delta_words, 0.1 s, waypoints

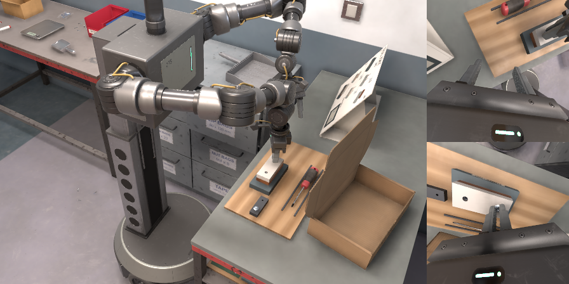R 225 1026 1083, 0 100 0, 2 0 100, 9. L 300 968 1248, 15 90 -40, -93 0 -36, 68. Base. Camera 1114, 0 66 75, 100 0 0

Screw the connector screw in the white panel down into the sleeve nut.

R right 0 cw 20 close 3 L right 1 B499500500
